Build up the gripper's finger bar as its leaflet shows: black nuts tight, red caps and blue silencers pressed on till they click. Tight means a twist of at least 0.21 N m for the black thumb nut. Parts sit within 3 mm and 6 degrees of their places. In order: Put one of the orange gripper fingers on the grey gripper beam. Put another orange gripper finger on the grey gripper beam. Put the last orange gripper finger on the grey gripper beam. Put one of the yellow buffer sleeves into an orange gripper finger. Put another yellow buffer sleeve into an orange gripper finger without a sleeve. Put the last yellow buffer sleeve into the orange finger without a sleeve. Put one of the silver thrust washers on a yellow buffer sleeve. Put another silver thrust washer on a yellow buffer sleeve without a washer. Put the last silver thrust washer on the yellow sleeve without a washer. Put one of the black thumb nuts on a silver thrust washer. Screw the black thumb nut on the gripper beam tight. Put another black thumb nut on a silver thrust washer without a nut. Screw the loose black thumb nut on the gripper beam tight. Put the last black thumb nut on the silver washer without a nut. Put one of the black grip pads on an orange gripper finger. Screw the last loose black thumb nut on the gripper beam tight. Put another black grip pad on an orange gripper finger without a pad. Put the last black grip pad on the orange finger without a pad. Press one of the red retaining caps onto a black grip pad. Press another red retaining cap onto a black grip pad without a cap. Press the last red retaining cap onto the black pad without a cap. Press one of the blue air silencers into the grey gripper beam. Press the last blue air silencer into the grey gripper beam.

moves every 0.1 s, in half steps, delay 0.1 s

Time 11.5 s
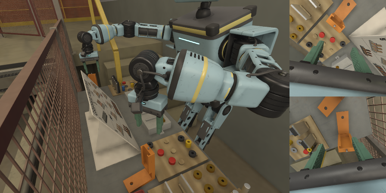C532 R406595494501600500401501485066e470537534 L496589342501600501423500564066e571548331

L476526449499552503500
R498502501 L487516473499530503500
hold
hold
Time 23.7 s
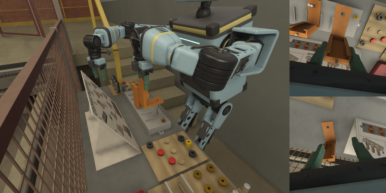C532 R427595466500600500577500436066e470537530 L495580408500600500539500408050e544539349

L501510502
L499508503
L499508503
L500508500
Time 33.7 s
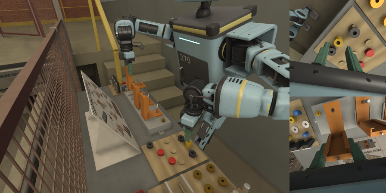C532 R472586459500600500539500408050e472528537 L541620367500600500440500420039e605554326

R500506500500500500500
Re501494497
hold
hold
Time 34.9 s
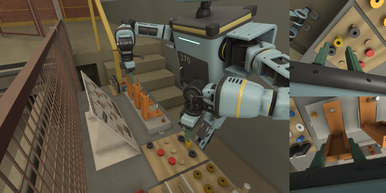C532 R472601460500600500539500408050e471535536 L541620367500600500440500420039e605554326

hold
hold
R502500499500500500514
R502500499500500500512
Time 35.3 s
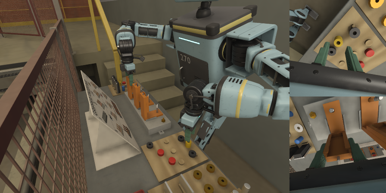C532 R472602459500600500539500408056e471535536 L541620367500600500440500420039e605554326

hold
hold
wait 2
R500486500
R500468500e503478503
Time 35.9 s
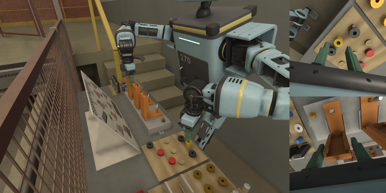C532 R472601459500600500539500408062e471535536 L541620367500600500440500420039e605554326

R500450500e505468502
R499440503
R499442513500502500500
R497452527500506500477
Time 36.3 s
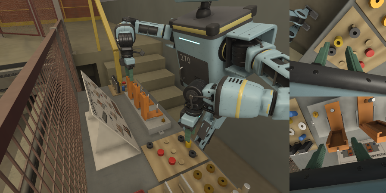C532 R472590460500600500539500408062e472529537 L541620367500600500440500420039e605554326

R498480550500510500500
R496508572502512499500
R496528589502516499500e521516584
R495536598500518500500e530520596
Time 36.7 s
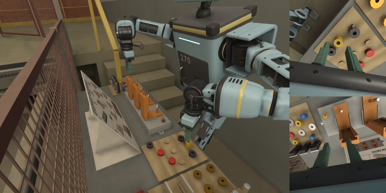C532 R472588472500600500531500405039e476530552 L541620367500600500440500420039e605554326

R496538600500520500500e537526597
R496540600500520500500e543530590
R492542597500518500500
R493554595502518499500
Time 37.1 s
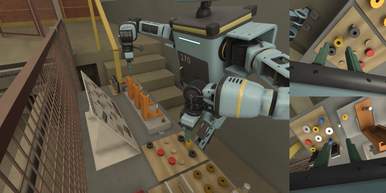C532 R470596494500600500517500401039e485536572 L541620367499600500440500420039e605554326

R497568581500516500500
R497580565500512500500
R497580542500508500500
R498572522
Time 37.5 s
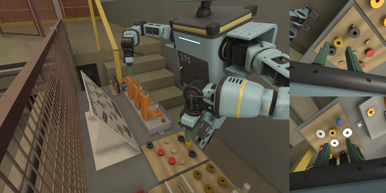C532 R470612511500600500506500400039e493544583 L541620367500600500440500420039e605554326

R499552509
R501530502
R500512500
R500504500
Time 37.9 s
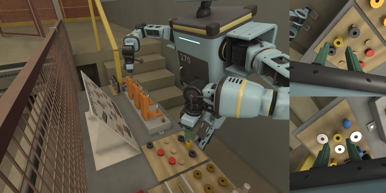C532 R470622513500600500506500400039e493546583 L541620367500600500440500420039e605554326

hold
hold
R502512499500488500500e496498495
R502524499500476500500e493500494
R503534501500476500500e493506494
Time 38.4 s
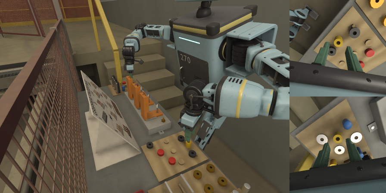C532 R470624513500600500512500401039e492546582 L541620367500600500440500420039e605554326

R503540501500482500500
R502538499
R500528500
R500516500
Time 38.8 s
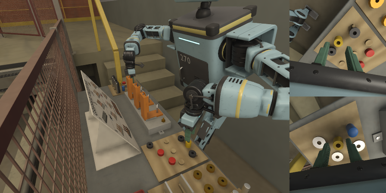C532 R470632513500600500522500403039e491548581 L541620367500600500440500420039e605554326

hold
hold
R500500500500500500461
hold
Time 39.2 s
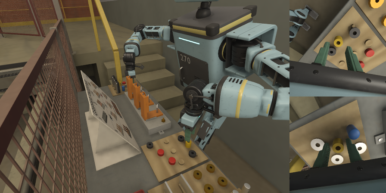C532 R470633513500600500522500402039e491549581 L541620367500600500440500420039e605554326

hold
hold
hold
hold
R500484500 L500512500500488500500
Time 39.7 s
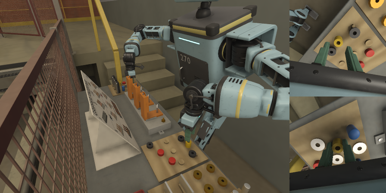C532 R470633513500600500522500403023e491549581 L541620367500600500440500420039e605554326

R500464500 L499524498500476500500
R501434497 L501536497500476500500
R506410489500498500500 L501542497500482500500
R513406472e493468492 L502538499500490500500e493508503
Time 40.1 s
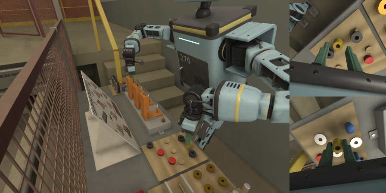C532 R471620512500600500523500403023e493545583 L540627367500600500454500411039e605556326

R520412452502496499500e477464473 L500528500e492502501
R527434432502494499500e459468449 L499516498
R534456414500494500500e448474432 L499506498500500500461
R540478403500494500500e443478413 L500500500
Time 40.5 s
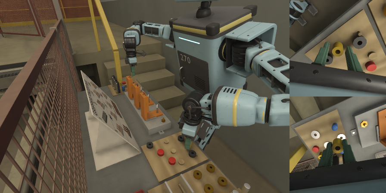C532 R476605497500600500526500403023e485538573 L541632367500600500455500411035e604557326

R541490401500492500500e446482403
R541496401499492498500e452486396
R540500399499494498500e457490392
R540500399498494501500e467492391
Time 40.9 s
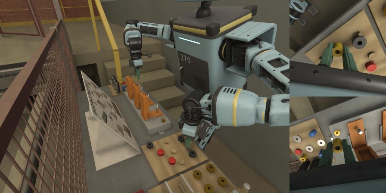C532 R485603476500600501531501405023e474535550 L540631367500600500455500411024e604557326

R540498399498492501500e476494387
R541498401497492499500e485496388
R541500401499492498500e491500388
R538500408500494500500e498500396
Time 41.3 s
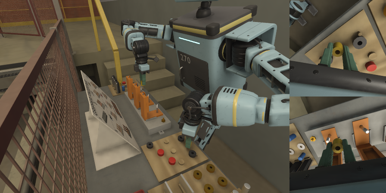C532 R494603454500600500536500407023e470534525 L541631367500600500455500411024e604557326

R531502419498494501500e505502412
R522514446
R511522472
R503518492
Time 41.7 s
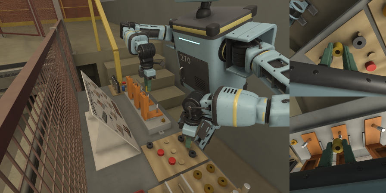C532 R499606441500600500539500408023e471536511 L541631367500600500455500411024e604557326

R500506500500500500500
hold
R500500500
hold
R501504497
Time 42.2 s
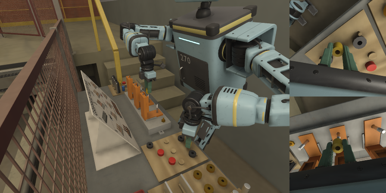C532 R499607441500600500539500408023e471536511 L541631367500600500455500411024e604557326

R501510497
R501512497
R499510498
R499510498
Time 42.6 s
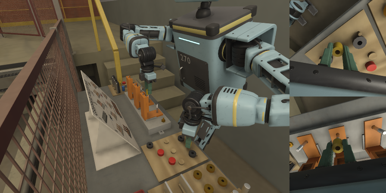C532 R499609440500600500539500408023e471538510 L540631367500600500455500411024e604557326

R500512500
R500510500
hold
hold
